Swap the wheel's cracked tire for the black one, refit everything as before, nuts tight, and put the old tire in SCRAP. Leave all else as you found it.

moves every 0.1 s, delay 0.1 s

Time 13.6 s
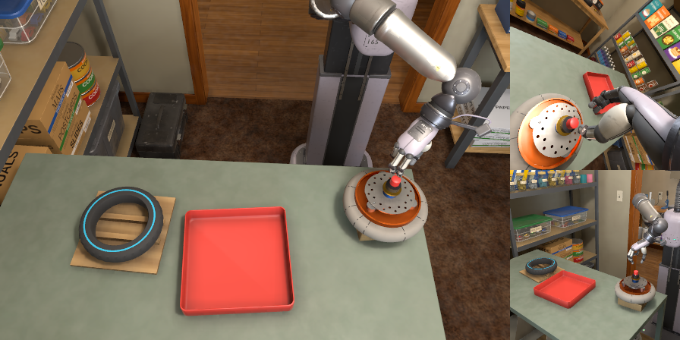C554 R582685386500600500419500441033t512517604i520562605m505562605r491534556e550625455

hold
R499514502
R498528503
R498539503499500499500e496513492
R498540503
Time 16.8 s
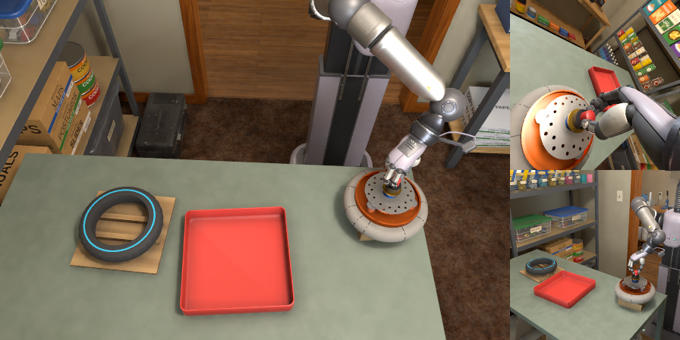C554 R581699387500600500419500442013t513526604i520551605m506552605r491536546e549630452

R500495501
R500494501
R500493501
hold
R501492501t503528487i498486495
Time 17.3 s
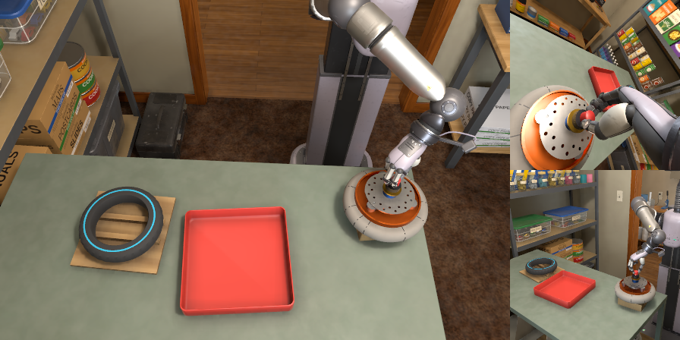C554 R581699387500600500419500441013t513526604i520551605m506552605r491537546e549630452

hold
Rt503527488i497487495m498486493
hold
Rt503525489i497488495m499487493
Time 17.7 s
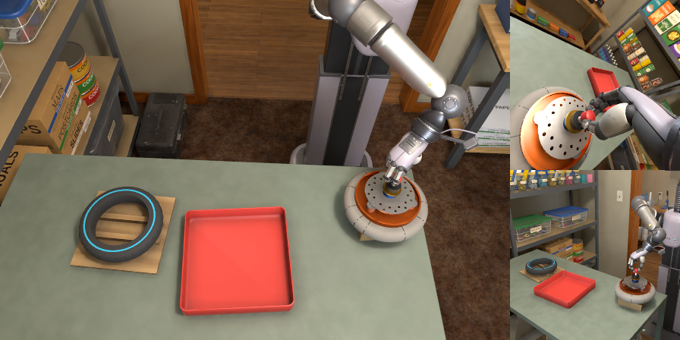C554 R581697387500600500419500441013t512526604i520551605m504552605r491537546e549629453

hold
Rt503527489i498487495m501487494
Rt503528487i497486494m500486493
R500496501t503526489i498487495m500487494
